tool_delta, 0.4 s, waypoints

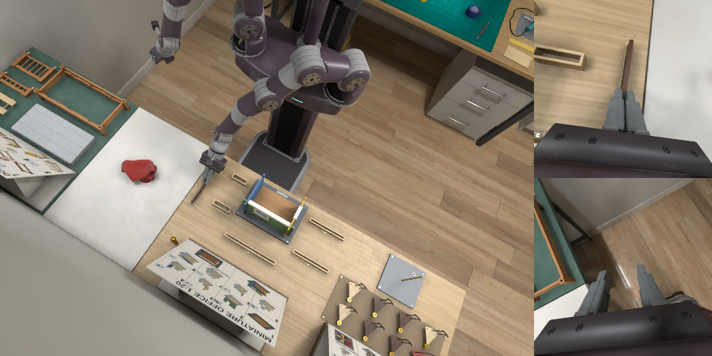R -341 1114 969, -36 85 39, 74 1 67, 43. L -135 1295 503, -31 78 -55, -87 0 49, 6. Base. Camera 1329, 8 92 37, 100 -9 0

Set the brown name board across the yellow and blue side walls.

R500500500500500500501 L504501495500500500494 B500500500
